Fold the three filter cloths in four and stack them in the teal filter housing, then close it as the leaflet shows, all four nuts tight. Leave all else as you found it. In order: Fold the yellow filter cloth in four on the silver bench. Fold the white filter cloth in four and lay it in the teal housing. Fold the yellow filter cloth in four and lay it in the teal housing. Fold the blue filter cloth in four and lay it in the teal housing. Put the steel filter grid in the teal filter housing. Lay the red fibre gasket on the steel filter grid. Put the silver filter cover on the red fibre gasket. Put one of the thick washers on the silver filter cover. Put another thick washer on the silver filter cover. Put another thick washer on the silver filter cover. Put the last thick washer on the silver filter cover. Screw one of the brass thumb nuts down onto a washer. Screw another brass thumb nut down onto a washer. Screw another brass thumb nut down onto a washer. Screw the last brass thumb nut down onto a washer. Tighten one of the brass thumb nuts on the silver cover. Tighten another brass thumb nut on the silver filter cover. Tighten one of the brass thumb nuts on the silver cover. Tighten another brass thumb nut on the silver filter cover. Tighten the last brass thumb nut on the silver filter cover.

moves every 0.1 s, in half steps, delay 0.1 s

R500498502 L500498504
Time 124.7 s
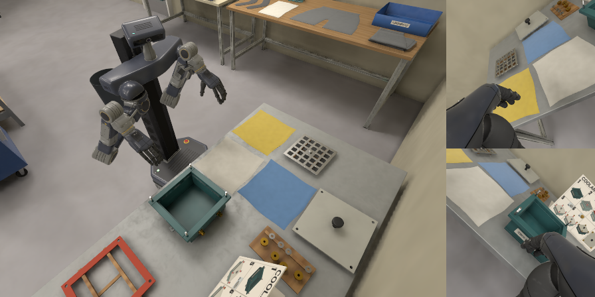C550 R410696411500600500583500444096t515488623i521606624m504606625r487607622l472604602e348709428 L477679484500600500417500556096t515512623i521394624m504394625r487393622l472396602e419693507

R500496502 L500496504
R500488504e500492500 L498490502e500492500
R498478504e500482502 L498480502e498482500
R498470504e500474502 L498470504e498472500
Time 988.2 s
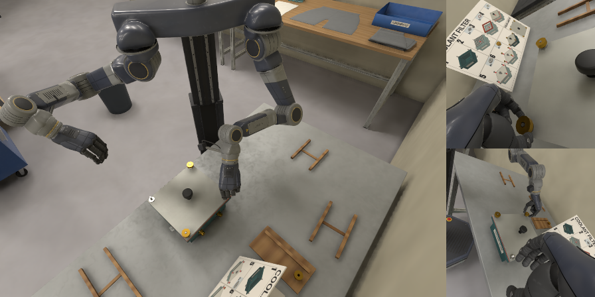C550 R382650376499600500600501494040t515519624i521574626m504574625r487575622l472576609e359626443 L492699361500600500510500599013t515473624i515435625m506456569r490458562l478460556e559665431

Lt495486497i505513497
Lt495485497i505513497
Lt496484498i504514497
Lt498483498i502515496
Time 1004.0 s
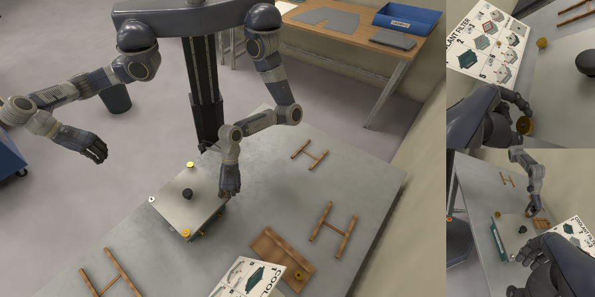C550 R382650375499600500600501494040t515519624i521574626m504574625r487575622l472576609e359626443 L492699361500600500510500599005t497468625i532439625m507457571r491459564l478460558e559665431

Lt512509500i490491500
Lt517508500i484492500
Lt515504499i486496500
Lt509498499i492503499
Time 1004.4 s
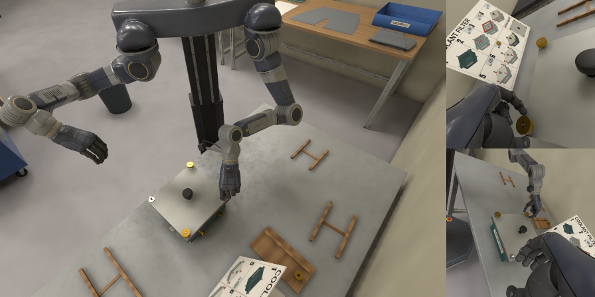C550 R382650376499600500600501494040t515519624i521574626m504574625r487575622l472576609e359626443 L492699361500600500510500599019t511477625i520430625m507457571r491459564l478460558e559665431

Lt504491498i499510498
Lt501487498i501514498
Lt498488498i502512498
hold
Lt497488498i503511497
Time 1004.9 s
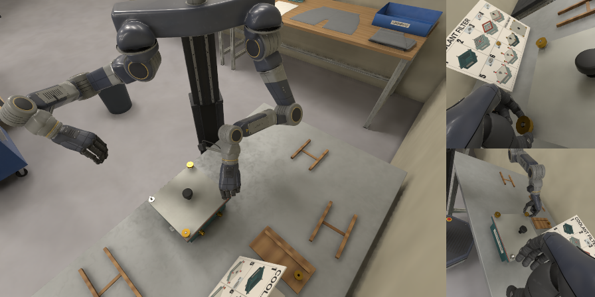C550 R382650376499600500600501494040t515519624i521574626m504574625r487575622l472576609e359626443 L492699361500600500510500599013t515474624i515435625m507457571r491459564l478460558e559665431

Lt496487497i504512496
Lt495486497i505513496
Lt495485497i505513496
Lt496484498i504514497
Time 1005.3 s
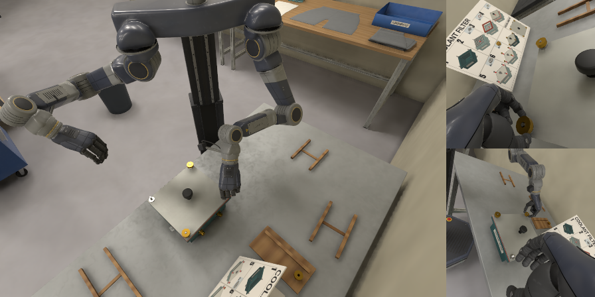C550 R382650376499600500600501494040t515519624i521574626m504574625r487575622l472576609e359626443 L492699361500600500510500599012t511473624i520435625m507457571r491459564l478460558e559665431

Lt498484498i502514497
Lt500484499i500514497
Lt496498500i504503500
Lt495501500i504499500
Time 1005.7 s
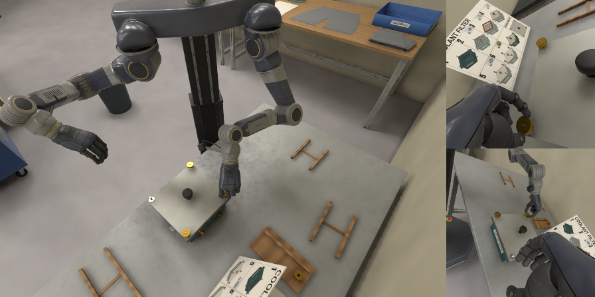C550 R382650376499600500600501494040t515519624i521574626m504574625r487575622l472576609e359626443 L492699361500600500510500600004t502467624i528440625m507457571r491459564l478460558e559665431

Lt495503500i504497500
Lt500505500i500495500
Lt508508500i493492500
Lt516509500i486492500
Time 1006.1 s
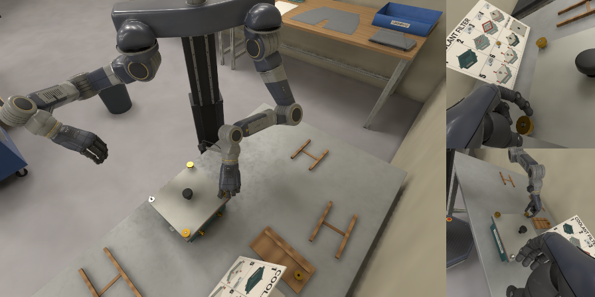C550 R382650375499600500600501494040t515519624i521574626m504574625r487575622l472576609e359626443 L492699361500600500510500599007t496469625i533438625m507457571r491459564l478460558e559665431

Lt517507500i484494500
Lt512501499i490500499
L502500502t505493499i496507499
Lt502487498i501513498
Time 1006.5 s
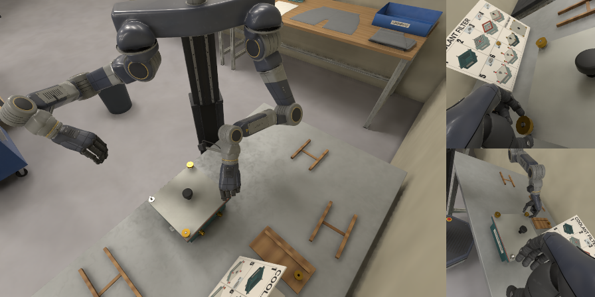C550 R382650376499600500600501494040t515519624i521574626m504574625r487575622l472576609e359626443 L492699361500600500510500599019t515478625i516430625m507457571r491459564l478460558e559665431

Lt500487498i501513498
Lt497488497
Li502511497
Lt496488497i504512496
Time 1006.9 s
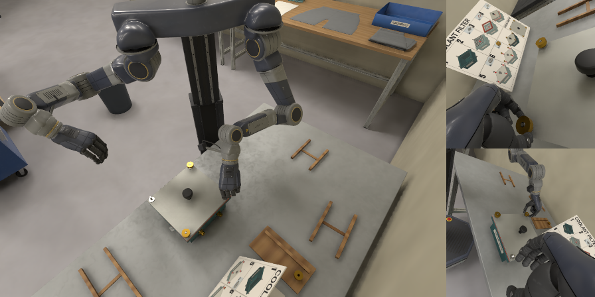C550 R382650376499600500600501494040t515519624i521574626m504574625r487575622l472576609e359626443 L492699361500600500510500599013t515473624i515435625m507457571r491459564l478460558e559665431

Lt495487497i505512496
Lt495486497i506513496
Lt495485498i505513497
Lt496484498i503514497
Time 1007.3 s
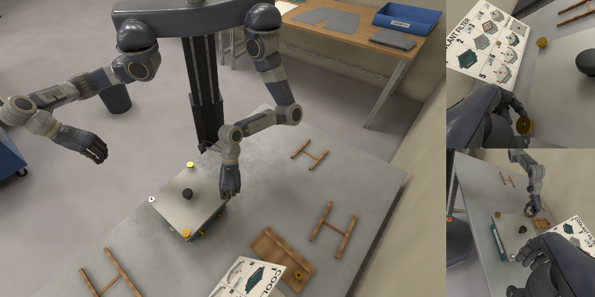C550 R382650375499600500600501494040t515519624i521574626m504574625r487575622l472576609e359626443 L492699361500600500510500600011t509472624i523436625m507457571r491459564l478460558e559665431

Lt498484499i501514497
Lt500485498
Lt494499500i504501500
Lt493502499i505498499
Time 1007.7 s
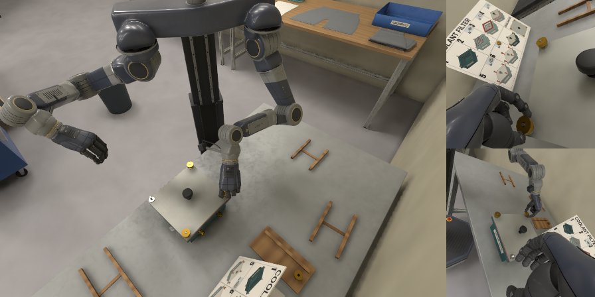C550 R382650376499600500600501494040t515519624i521574626m504574625r487575622l472576609e359626443 L492699361500600500510500600004t502467625i529441625m507457571r491459564l478460558e559665431

Lt496503499i503496499
Lt504507500i497493500
Lt512509500i488491500
Lt517508500i483493500
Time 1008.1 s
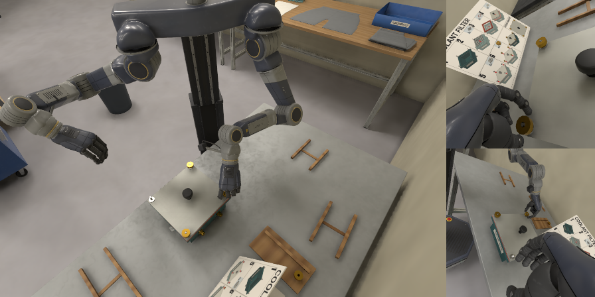C550 R382650375499600500600501494040t515519624i521574626m504574625r487575622l472576609e359626443 L492699361500600500510500600009t498471624i532436624m507457571r491459564l478460558e559665431

Lt514504499i487497500
Lt508497499i494504500
Lt503489498i499511498
Lt501486498i501514498
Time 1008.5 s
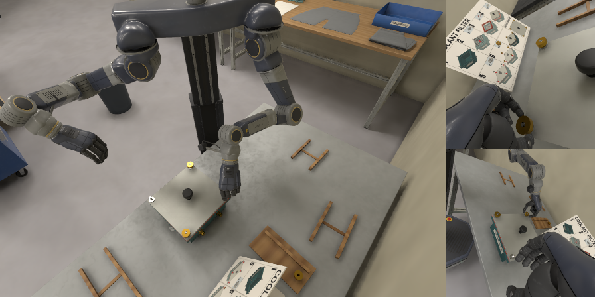C550 R382650376499600500600501494040t515519624i521574626m504574625r487575622l472576609e359626443 L492699361500600500510500599016t516475624i515432625m507457571r491459564l478460558e559665431

Lt498488498i502511498
Lt497489498
Lt496489498i503511497
Lt495488497i504512496
Lt494487497i505512496
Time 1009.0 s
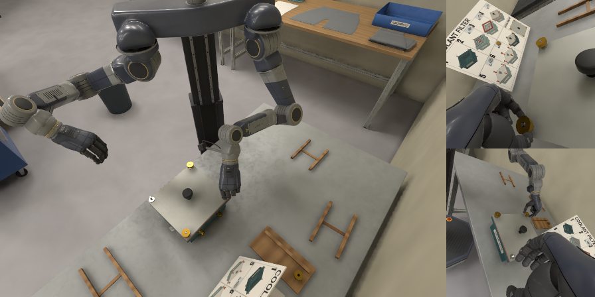C550 R382650376499600500600501494040t515519624i521574626m504574625r487575622l472576609e359626443 L492699361500600500510500600012t515473624i516435625m507457571r491459564l478460558e559665431

Lt494485497i506513496
Lt494484498i505514497
Lt494483498i503514497
Li500515497
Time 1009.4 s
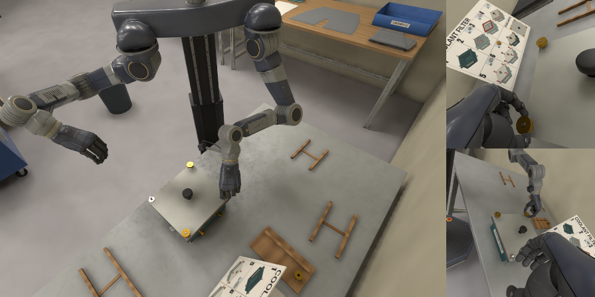C550 R382650376499600500600501494040t515519624i521574626m504574625r487575622l472576609e359626443 L492699361500600500510500600011t510472625i525437625m507457571r491459564l478460558e559665431

Lt491496499i503501500
Lt490499499i505497500
Li504496500
Lt500504499i500494500
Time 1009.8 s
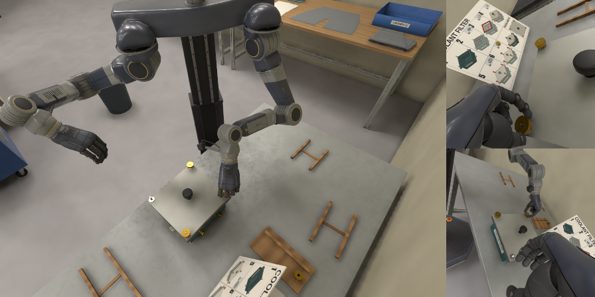C550 R382650376499600500600501494040t515519624i521574626m504574625r487575622l472576609e359626443 L491699362500600500510500600006t500470625i531441625m507457571r491459564l478460558e559665431

L500498504t509508500i491492500
Lt516509500i485492500
Lt516506500i485494500
Lt510499499i491501500
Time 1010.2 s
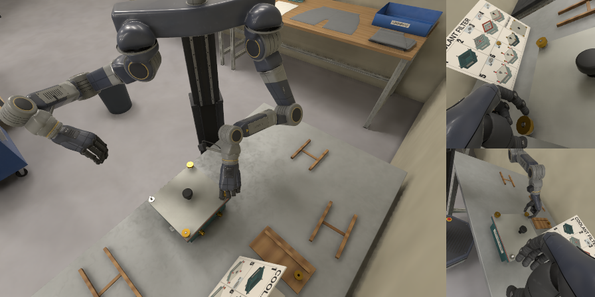C550 R382650375499600500600501494040t515519624i521574626m504574625r487575622l472576609e359626443 L492699361500600500510500600017t506476625i524432625m507457571r491459564l478460558e559665431

Lt504492498i497508499
Lt502487497i501514497
Lt498488498i502513497
hold
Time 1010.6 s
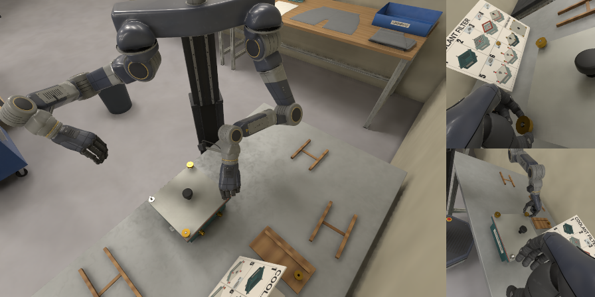C550 R382650375499600500600501494040t515519624i521574626m504574625r487575622l472576609e359626443 L492699361500600500510500599013t516474624i515435625m507457571r491459564l478460558e559665431

hold
Lt497489497i502511497
Li503511497
Lt496488497i504512496
hold
Lt495487498i503512497
hold
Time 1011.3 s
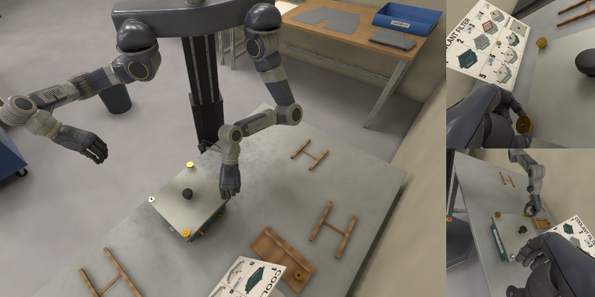C550 R382650376499600500600501494040t515519624i521574626m504574625r487575622l472576609e359626443 L492699361500600500510500600012t513473624i519435625m507457571r491459564l478460558e559665431

Lt495500500i503500500
Lt495502500i503498500
Lt495504499i504496499
Lt498504500i501496500
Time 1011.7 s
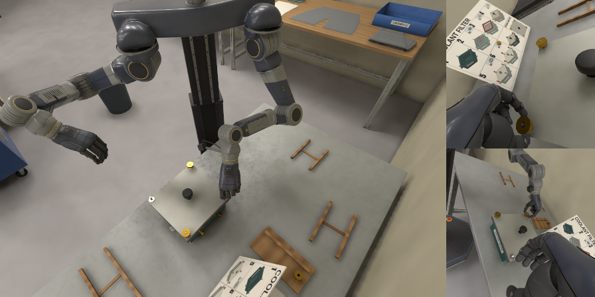C550 R382650376499600500600501494040t515519624i521574626m504574625r487575622l472576609e359626443 L492699361500600500510500600012t509473625i522435625m507457571r491459564l478460558e559665431

Lt503504500i496496500
Lt508503500i492497500
Lt510502500i492499500
Lt507499499i495501500
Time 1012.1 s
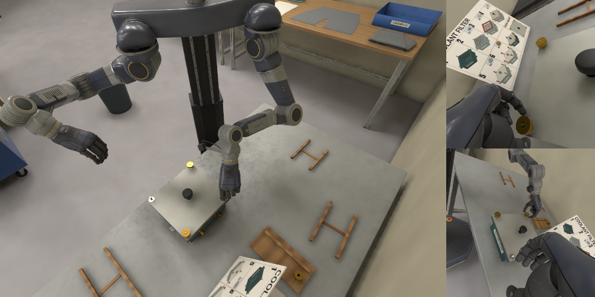C550 R382650375499600500600501494040t515519624i521574626m504574625r487575622l472576609e359626443 L492699361500600500510500599020t510478625i520430625m507457571r491459564l478460558e559665431

Lt503493499i498507500
Lt501487498i501512498
Lt501486497i502514497
Lt498489498
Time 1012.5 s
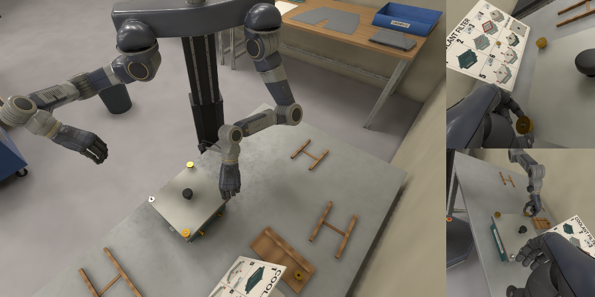C550 R382650376499600500600501494040t515519624i521574626m504574625r487575622l472576609e359626443 L492699361500600500510500599014t516474624i515434625m507457571r491459564l478460558e559665431

Lt497489498
hold
Li502511497
Lt497489497
Li503511497
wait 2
Lt497489498i502511497
Lt497502500i502498500
Lt497505500i502495500
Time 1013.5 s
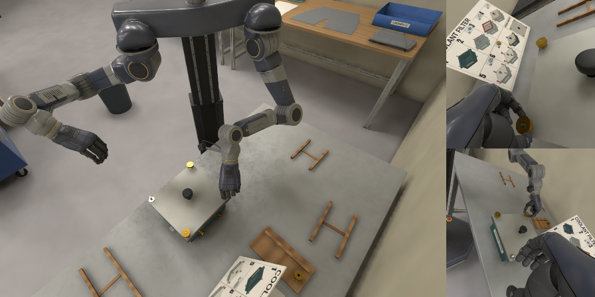C550 R382650376499600500600501494040t515519624i521574626m504574625r487575622l472576609e359626443 L492699361500600500510500600012t513473624i518435625m507457571r491459564l478460558e559665431

hold
Lt500504500i498496500
Lt503502500i496498500
Lt505501500i495499500
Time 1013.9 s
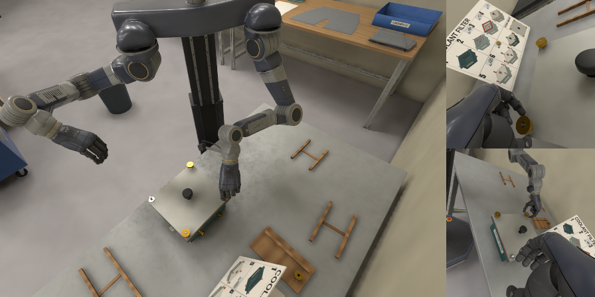C550 R382650375499600500600501494040t515519624i521574626m504574625r487575622l472576609e359626443 L492699361500600500510500600019t511478624i519430625m507457571r491459564l478460558e559665431

Lt505499500i497501500
Lt503496500i499505500
Lt501490499i501510499
Lt500486498i501514498
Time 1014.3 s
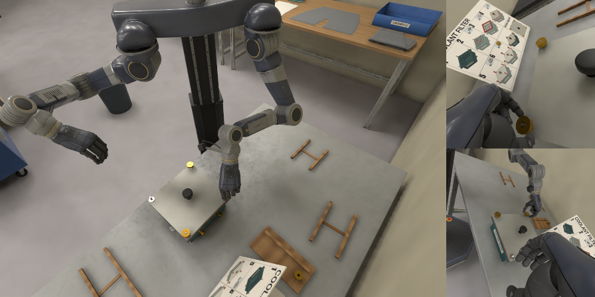C550 R382650376499600500600501494040t515519624i521574626m504574625r487575622l472576609e359626443 L492699361500600500510500599017t517476624i515432625m507457571r491459564l478460558e559665431

Lt498488497i502512497
Lt498489497
Lt498489497
hold
Lt498489498
hold
Li502511497
Lt497489497
hold
Lt498501500i500499500
Lt499504500i501496500
Lt499505500i501495500
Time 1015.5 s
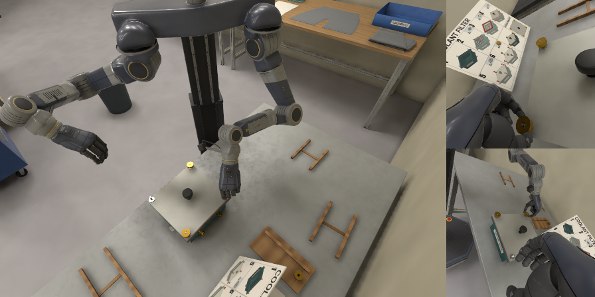C550 R382650376499600500600501494040t515519624i521574626m504574625r487575622l472576609e359626443 L492699361500600500510500600012t514473624i516435625m507457571r491459564l478460558e559665431

Lt500504500i500496500
Lt501502500i498498500
Lt503501500i497499500
hold
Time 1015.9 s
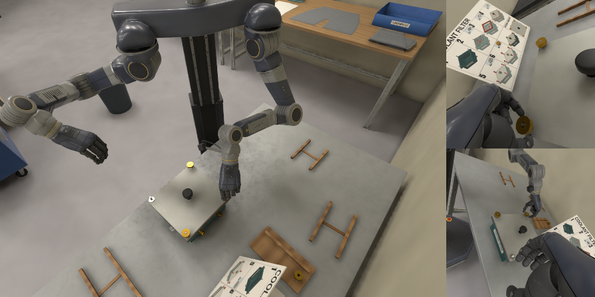C550 R382650375499600500600501494040t515519624i521574626m504574625r487575622l472576609e359626443 L492699361500600500510500599020t514478625i516430625m507457571r491459564l478460558e559665431

Lt502498500i499502500
Lt501492499i501508499
Lt501487498i502513498
Lt500486497i502514497
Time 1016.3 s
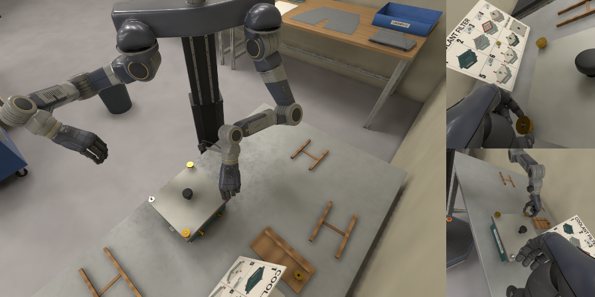C550 R382650376499600500600501494040t515519624i521574626m504574625r487575622l472576609e359626443 L492699361500600500510500599015t517475624i515433625m507457571r491459564l478460558e559665431

Lt498489498
hold
Lt498489497
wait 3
Lt498489498i502511497
hold
hold
Lt501493498i501507498
Lt500501499i500499499
Lt500506500i500495500
hold
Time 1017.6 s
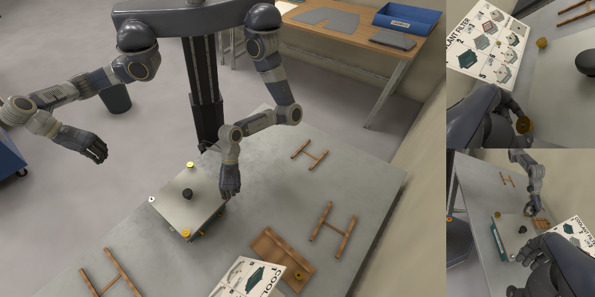C550 R382650376499600500600501494040t515519624i521574626m504574625r487575622l472576609e359626443 L492699361500600500510500600013t516474624i516434625m507457571r491459564l478460558e559665431

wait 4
Lt500499500i500499501m500500502r500500501
Li499499501m500499503r499500502l500500501
hold
L502494502
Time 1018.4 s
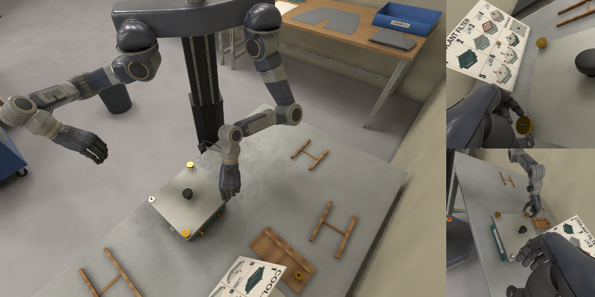C550 R382650376499600500600501494040t515519624i521574626m504574625r487575622l472576609e359626443 L492699361500600500510500599021t515478625i516429625m507457572r491460564l478460558e559665431

L502482502r500500501l501501501
L504476504
L508476506
L510482506
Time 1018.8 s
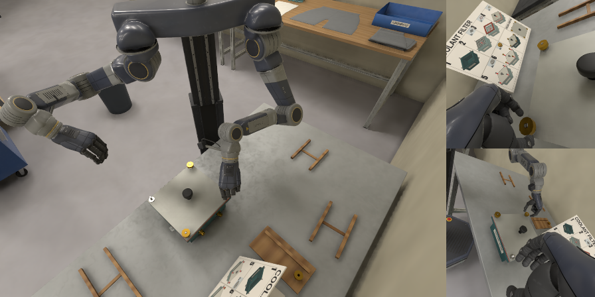C550 R382650375499600500600501494040t515519624i521574626m504574625r487575622l472576609e359626443 L492696361500600500510500599021t515478625i515428626m507456574r490460566l479461559e559665430

L506490504
hold
hold
hold
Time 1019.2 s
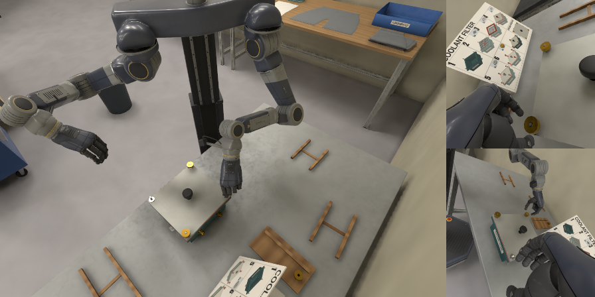C550 R382650376499600500600501494040t515519624i521574626m504574625r487575622l472576609e359626443 L493694362500600500510500599021t515478625i515428626m507456574r490460566l479461559e560664430

hold
hold
L502500502
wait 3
Lt500501500i500498500m500500501
Lt500508501i501492501m499500509
Lt500520502i504480502m498489533
Lt500525500i505476500m497463547
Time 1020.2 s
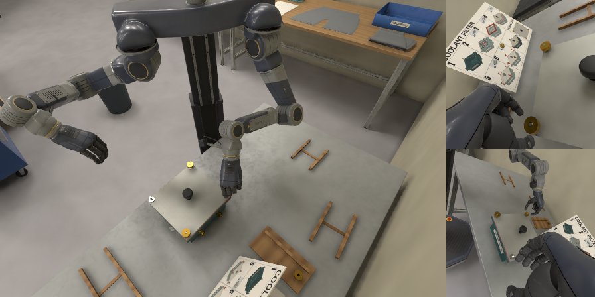C550 R382650375499600500600501494040t515519624i521574626m504574625r487575622l472576609e359626443 L493694362500600500510500599024t515480625i515425626m506456577r490460566l479461559e560664430

Lt500524497i507480498m500446538
Lt500516497i506485497m502451517
Li503492498
Li501496499m501488500
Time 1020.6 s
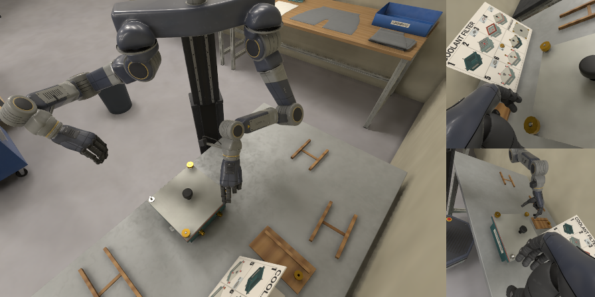C550 R382650376499600500600501494040t515519624i521574626m504574625r487575622l472576609e359626443 L493694362500600500510500599092t515509624i523398626m505406626r490460566l479461559e560664430

hold
L502500502t500493501i500511501m500510500
Lt500484501
L502502502t500485501i500512500m500511499
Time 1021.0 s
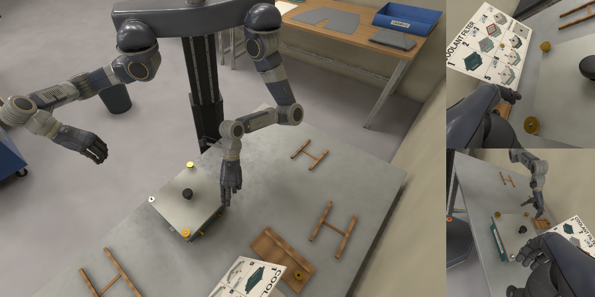C550 R382650376499600500600501494040t515519624i521574626m504574625r487575622l472576609e359626443 L493694362500600500510500599096t515510624i523398625m506397626r490460566l479461559e560664430

L502504502t500488500i500510500m500511500
L502506502t500488500i500511500m500512500
L500506502t500487500i500511500m500512500
L500504502t500499500i500506500m500507500
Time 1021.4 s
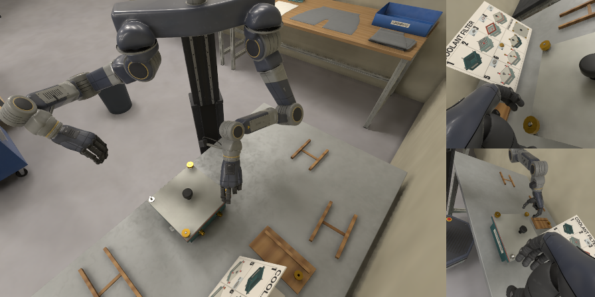C550 R382650375499600500600501494040t515519624i521574626m504574625r487575622l472576609e359626443 L493695362500600500510500599068t515494624i523412626m506411625r490460566l479461559e560664430

L500504502t500496500i500501500m500502500r500500499
L502506502t500499500i500503500m500503500r500500499
L502506504t500497500i500504500m500504500r501500500
L502506504i500501500m500501500r500500501
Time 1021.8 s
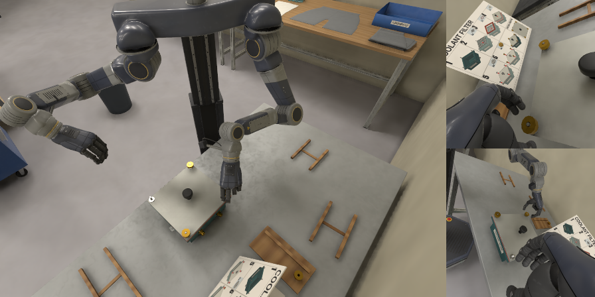C550 R382650376499600500600501494040t515519624i521574626m504574625r487575622l472576609e359626443 L493697361500600500510500599051t515486625i523420626m506420625r490460566l479461559e560665431

L502506502t500494499i500503499m500503499r500500499l500500499
L502506502t500499500i500501500m500501500r499500500l500500501
L502506502t500495500i500504500m500504500r500500499l500500499
L502506502t500501500i501500500m500500501r500500501l500500501
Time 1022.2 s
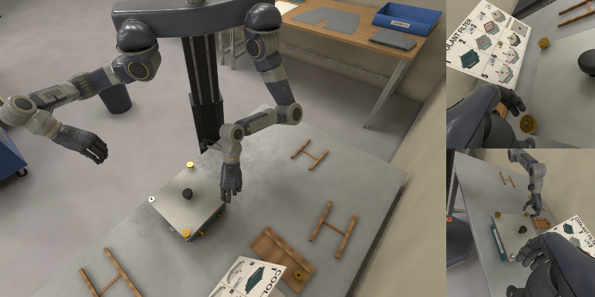C550 R382650376499600500600501494040t515519624i521574626m504574625r487575622l472576609e359626443 L493698361500600500510500599044t515482624i523423625m506424625r490460566l479461559e559665432

L500504504m500499500
L500502504i500499500
L502502502
hold
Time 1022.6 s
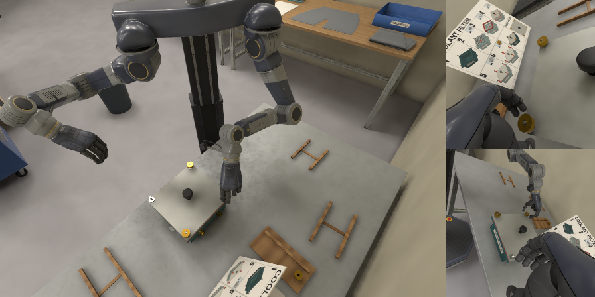C550 R382650376499600500600501494040t515519624i521574626m504574625r487575622l472576609e359626443 L493699362500600500510500599044t515482624i524424625m506424625r490460566l479461560e559665432

hold
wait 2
Lt500495500i500505500m500505500
hold
Li500505500m500505500
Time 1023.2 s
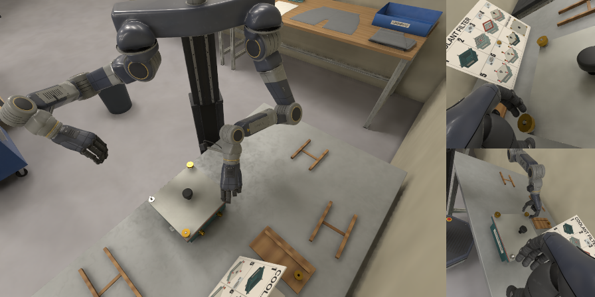C550 R382650376499600500600501494040t515519624i521574626m504574625r487575622l472576609e359626443 L493699362500600500510500599039t515480624i524427625m506426625r490460567l479461560e559665432

Lt500496500i500505500m500505500
Li500505500m500505500
Lt500497500i500505500m500505500
Lt500496500i500505500m500505500
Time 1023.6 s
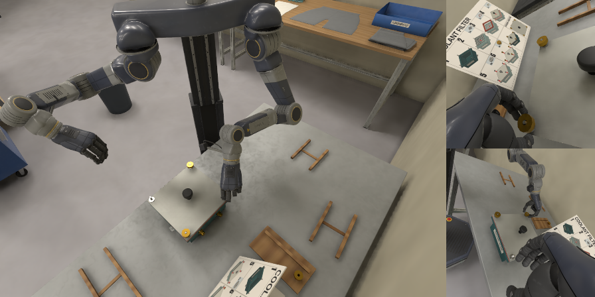C550 R382650376499600500600501494040t515519624i521574626m504574625r487575622l472576609e359626443 L493699362500600500510500599029t515476624i524432625m506432625r490460567l479461560e559665432

Li500500499m500505500
Lt500496500i500499500m500505500
Lt500501500m500505500
Lm500502500
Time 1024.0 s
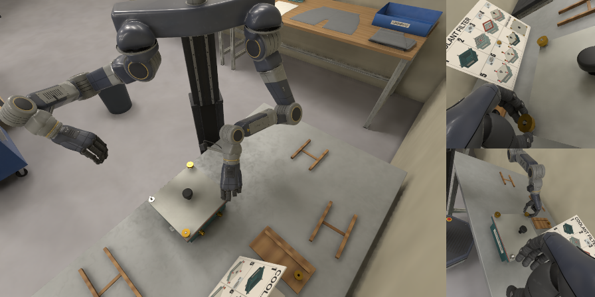C550 R382650376499600500600501494040t515519624i521574626m504574625r487575622l472576609e359626443 L493699361500600500510500599023t515473624i524432626m506438626r490460567l479461560e559665432

Lt501490498i499505499m500505498r500500498l500500499
Lt501482495i499509497m500508496r500500497l501500497
hold
Lt502481494i499509497m499509495r500500497l501499497
Lt502478493i498510497m499511495r500500497l501500497
Lt502476492i498512497m499511495r500500497l501500498
